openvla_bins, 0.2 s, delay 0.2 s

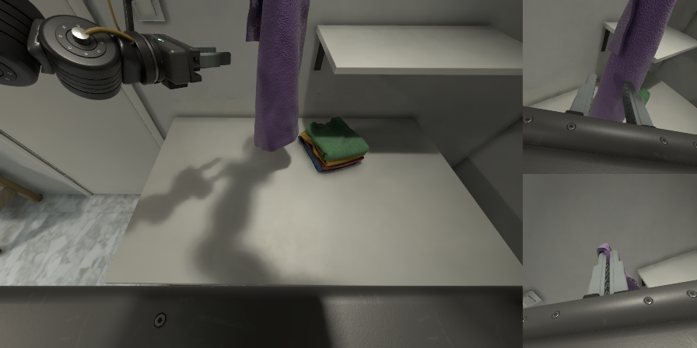R 35 -425 169, 22 -73 65, 98 18 -13, 3. L -88 -236 373, 68 -42 60, 72 54 -43, 36. Base. Head 0 54. Camera 573, 0 -58 -81

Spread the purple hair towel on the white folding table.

127 127 129 128 131 132 6 133 122 122 121 114 120 84 128 128 128 128 128
